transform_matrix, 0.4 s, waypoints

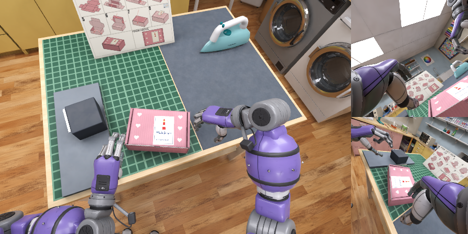R 483 -261 160, -13 2 -99, 54 84 -5, 56, tips 15 11 124, 21 82 125, 4 83 125, -12 83 121. L 408 6 170, 87 2 -50, -50 0 -87, 60, tips 14 -9 124, 24 -84 125, 7 -84 125, -10 -40 66. Base. Camera 257 -140 719, 44 -2 -90, 8 -99 6
right matrix: -0.831 0.541 -0.131 0.483 0.543 0.839 0.023 -0.261 0.123 -0.052 -0.991 0.160; gripper: 0.056; thumb: 0.015 0.011 0.124; index: 0.021 0.082 0.125; middle: 0.004 0.083 0.125; ring: -0.012 0.083 0.121
left matrix: 0.017 -0.501 0.865 0.408 -1.000 0.004 0.022 0.006 -0.015 -0.866 -0.501 0.170; gripper: 0.060; thumb: 0.014 -0.009 0.124; index: 0.024 -0.084 0.125; middle: 0.007 -0.084 0.125; ring: -0.010 -0.040 0.066
base: 0.000 0.000 0.000

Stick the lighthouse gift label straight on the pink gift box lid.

right matrix: -0.830 0.542 -0.134 0.476 0.544 0.839 0.023 -0.289 0.125 -0.054 -0.991 0.173; middle: 0.004 0.082 0.125
left matrix: 0.018 -0.501 0.865 0.408 -1.000 0.004 0.023 0.006 -0.015 -0.866 -0.501 0.170; thumb: 0.015 -0.009 0.124; middle: 0.006 -0.084 0.125; ring: -0.010 -0.040 0.065
